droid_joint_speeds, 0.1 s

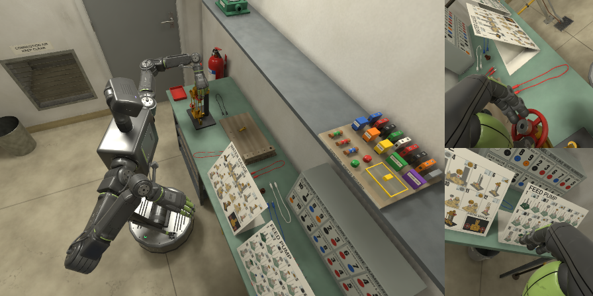R joints 32 95 13 137 -80 91 -132, 304 -314 1205, -1 0 -100, 100 1 -1, 96, tips 15 -12 123, 21 106 124, 4 106 125, -13 107 122, -28 104 102. L joints 74 105 -64 96 130 -90 -71, 290 486 1113, -1 0 -100, -39 92 0, 24, tips 15 -27 124, 24 -66 126, 6 -66 125, -10 -41 64, -22 -39 59. Torso joints 469. Base. Camera 469 -683 2114, 0 60 -80, 100 6 4

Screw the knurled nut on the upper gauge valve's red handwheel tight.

[0.00, 0.00, 0.00, 0.00, 0.00, 0.00, 0.00, 0.00, 0.000, 0.000, 0.000, 0.000, 0.000, 0.000, 0.000, 0.000, 0.000, 0.000, 0.000, 0.000, 0.000, 0.000, 0.000, -0.12, 0.49, -0.02, 0.54, -0.23, 0.90, 1.25, 0.75, 0.000, 0.000, 0.000, 0.000, 0.000, 0.000, 0.000, 0.000, 0.000, 0.000, 0.000, 0.000, 0.000, 0.000, 0.000, 0.000, 0.000, 0.000, 0.00]
